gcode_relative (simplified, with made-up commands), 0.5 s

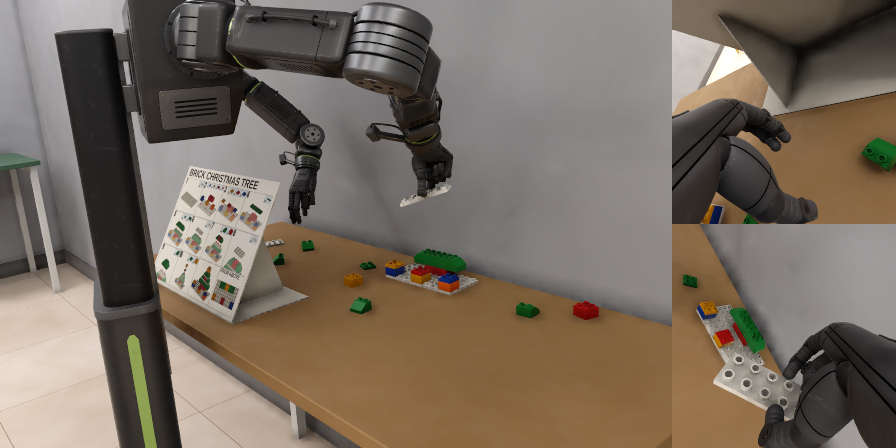R 445 -151 243, 1 0 -100, 69 72 1, 17, tips 13 18 92, 14 57 92, 6 38 52, -8 36 47, -18 35 42. L 329 320 125, 1 1 -100, 56 83 1, 56, tips 12 -5 104, 20 -74 105, 6 -74 106, -9 -34 56, -18 -33 50. Base. Camera -93 -1200 506, 31 92 -25, 94 -34 -8

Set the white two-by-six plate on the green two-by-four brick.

T1 G91 G1 X-0.1 Y1.9 Z-0.5 A0.0 B0.0 C0.0 S2.2
T2 G91 G1 X0.1 Y0.3 Z-0.2 A0.0 B0.0 C0.0 S55.8
